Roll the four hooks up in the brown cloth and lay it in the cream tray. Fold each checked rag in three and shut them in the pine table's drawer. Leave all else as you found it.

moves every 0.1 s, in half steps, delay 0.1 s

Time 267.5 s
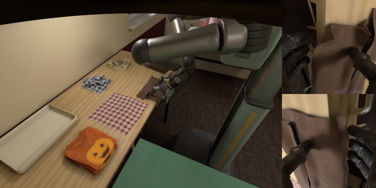C540 R544668474449582526573557462057t500462645i523536647m500536647r477536647e552557499 L526669440456587523423450540062t500541645i523461646m500461647r477461646e503565389

R499496503496500493500t500506499i500497499m500497499r500497499e506486534 L501496502497500495500t500495500i500503500m500503500r500503500
R501496502496500493500t500508499i500496499m500496499r500496499e506488534 L501494502497500495500t500497500m500502500r500502500
R501494502497500490500t500501500i500498500m500499500r500499500e511492538 L501494502497500495500t500496500i500502500m500502500r500502500
R503494501496500489500t500501500e513494546 L500494500495500491500t500499500m500501500
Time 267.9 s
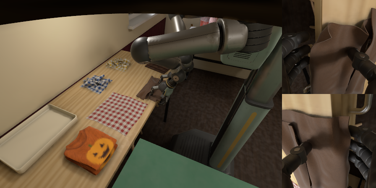C540 R543668474453585524575553461052t500464644i523533646m500533646r477533646e554555505 L526668440459588521421453541058t500539645i523463646m500463647r477463646e502563389

R503496501493500488500t500505500i500498500m500498500r500498500 L498494501494500490500t500498500i500501500m500501500r500501500
R501496502493500488500t500509499i500495499m500495499r500495499e517494548 L501494502493500488500t500494499i500503500m500503500r500503500
R501494502492500486500t500512498i500494499m500494499r500494499 L501492502493500488500t500497500
R503494501494500485500t500511498i500495499m500494499r500494499e515492542 L501492502492500486500t500497500i500502500m500502500r500502500
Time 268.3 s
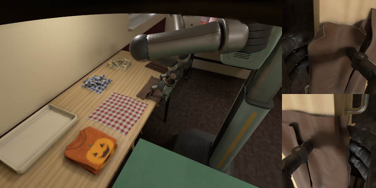C540 R543666475461590520580543459046t500466644i523530646m500530646r477530646e557553516 L526667440466593517418462543054t500536645i523465646m500465647r477465646e501559387

R503496501494500485500i500496500 L500494500494500485500t500493499i500504499m500504499r500504499
R502496499492500486500t500505500m500497500r500497500 L500494500495500487500t500489498i500506499m500506499r500506499
R503496501492500486500 L500494500493500488500m500506499
R503496501492500486500t500501501i500501501m500500501r500500501 L500494500493500488500i500504500r500504500
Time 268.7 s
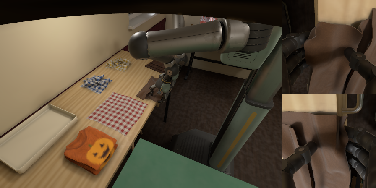C540 R543665475469594516583535457036t500472643i523526646m500526645r477526645e559552521 L525666440475596513415471544046t500532644i523468646m500468646r477468646e500557385

R501496502494500485500t500498501i500503501m500503501r500503501 L498494501493500488500t500496500m500503500r500503500
R501498502494500485500t500496501i500504501m500504501r500504501 L499494503493500488500t500500501i500500501m500500501r500501501
R501498502493500488500t500496501i500504500 L501494502494500490500t500505502i500498501m500498501r500498501
R501500502495500491500t500496501 Lt500508502i500496501m500496501r500496501
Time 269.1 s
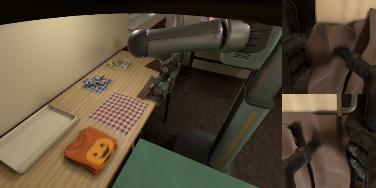C540 R543664474480597510587523456039t500471644i523528647m500528647r477528647e562549526 L525664440484598508413483545036t500526644i523472646m500472646r477472646e500554384

Rt500496501 L500498500499500498500t500508501
Rt500496501m500501500r500501500
Lt500505500
Lt500503500m500499500
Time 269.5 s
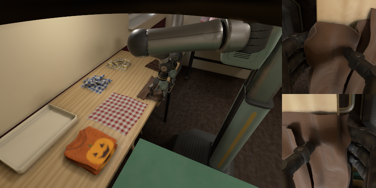C540 R543664475482598509587520456043t500469645i523530647m500529647r477529647e562549527 L525664440486599507412485545046t500532645i523469647m500469647r477469647e500554384

Lt500501500
hold
Rt500499500 L502498499499500498500t500499500
R504498502499502494500t500501500i500499500r500499500 L502496499498500497500i500501500m500501500
R503494505497502490500t500502500m500499500 L501494502496500493500t500496500i500502500m500502500r500502500
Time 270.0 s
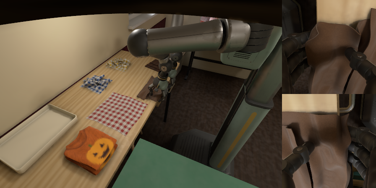C540 R543664474483598509587519455045t500467645i523530647m500530647r477530647e562548527 L525664440487599506412486546048t500534645i523468647m500468647r477469647e500554384

R501492506494500490500t500504500i500498500m500498500r500498500 L501492502498500492500t500492499i500504499m500505499r500504499
R503492505494500490500t500508498i500496499m500496499r500496499 L501490502498500492500t500488498i500506499m500507499r500507499
R503492505494500490500t500512497i500494499m500493499r500494499 L502492499495500491500i500506499r500507499
R503492505495500491500t500511497i500494499r500494499 L502494499496500493500t500491498i500507499m500506499r500506499
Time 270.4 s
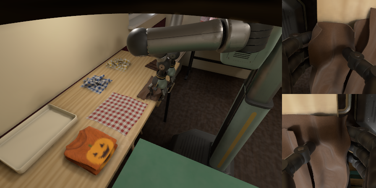C540 R544662476489599505588512454040t500470645i523529646m500528647r477528647e564547529 L525663440492600504412491546039t500529644i523471646m500472646r477472646e500553383

R505494504496500493500t500509498i500495499m500494499r500494499 L503496501497500495500t500494499i500506500m500505500r500505500
R505498504499500494500t500496502i500501501m500501501r500501501 L503498498498500497500t500494499i500506500m500505500r500505500
R504498502500500496500t500496503i500499501m500500501r500500501 L505498497498500497500t500505502i500499501m500499501r500499501
R505498501498500497500t500498502i500500501 Lt500503502i500499501m500500501r500499501
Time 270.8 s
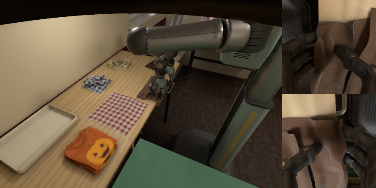C540 R544662477495600502589505454025t500480643i523523645m500522646r477522646e565546531 L525662440496600502411496546024t500520643i523478646m500478646r477478646e500552383

R505498501498500497500t500506499i500497499m500497499r500497499 L503498498499500498500t500503502i500499501r500499501
R505498501498500497500t500511497i500495499m500494499r500494499 L506498499498500497500t500502501m500500501r500499500
R504498500498500497500t500510497i500495499 L504498500498500497500t500498501i500504500m500503500r500503500
R503498501498500497500i500495499m500495499r500495499 L503498498t500498500i500502500m500502500r500502500
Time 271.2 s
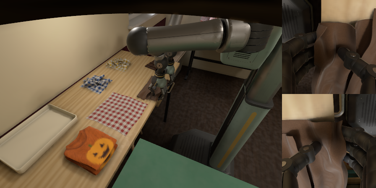C540 R545661477498600501589502454020t500482643i523521646m500520646r477520646e566546532 L526662440499600500411499546028t500523645i523478647m500478647r477477647e500552383

Rt500505498i500496499m500496499r500496499 Lt500500501i500501500r500501500
Rt500504499i500496499m500496499r500496499 Lt500498500i500501500m500502500r500502500
Ri500497500 Lt500497499i500502499m500502499
Rt500503500 Lt500499500i500501500m500501500r500501500
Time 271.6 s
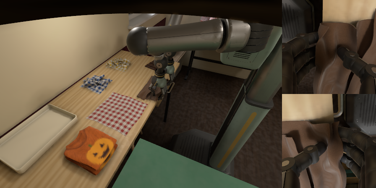C540 R545661477500600500589500454011t500488641i523517645m500516645r477516645e566546533 L526662440500600500411500546025t500522645i523480647m500480647r477479647e500552383

Rm500498500r500498500 Lt500499500r500501500
Rt500500501 Lr500501500
Rm500500501r500499501
Rt500497502i500500501r500501501 Lm500501500
Rm500501501 L503500501499500498500t500499500
R502498499499500498500t500496502i500501501m500501501r500502501 Lt500495498i500503499m500503499r500502499
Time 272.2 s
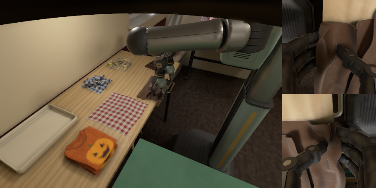C540 R545661477500600500589500454008t500489642i523515645m500514645r477514646e566546533 L526662440500600500411500546022t500521645i523481647m500481647r477481646e500552383

Rt500496502i500502501m500502501 L502500499499500498500t500491497i500505499m500505499r500504499
R502500499499500498500t500495502i500500501m500501501r500501501 Lt500489496i500506498m500506498r500505498
Rt500498501i500501500 L502498499499500498500r500505499
R503498498499500498500t500503499i500498499m500498499r500499499 Lt500494498i500504499m500504499
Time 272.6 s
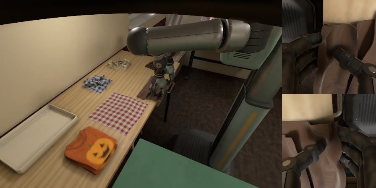C540 R545661477501600499589499454014t500484645i523516647m500516647r477516647e566546533 L526662440502600499411502546007t500512642i523486645m500486645r477485645e500552383

Rt500507498i500496499m500496499r500496499 L504500500499500498500r500503500
R503498501499500498500t500510496i500495498m500494498r500495498 L503500498t500497500m500502500
L502500499499500498500i500502500m500502500r500502500
R502500499499500498500t500507497i500497499r500496499 L502498499499500498500t500498500i500502500m500502500r500502500
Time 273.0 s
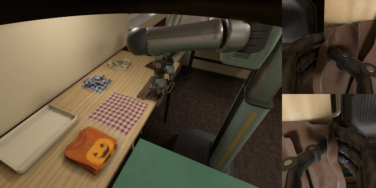C540 R545661477502600498589497454005t500490643i523513645m500513646r477512645e566546533 L527662439503600499411503546002t500508641i523488645m500489645r477488645e500552383

Rt500504499i500498500m500497499 L502498499499500498500t500498500i500502500m500502500r500502500
R503498501499500498500i500498500 L502500499t500498500i500502500m500502500r500502500
R503498501 L502500499499500498500t500497500i500502500m500502500r500502500
R502500499499500498500t500503499i500498500m500496499r500499500 Li500502500m500503500r500502500
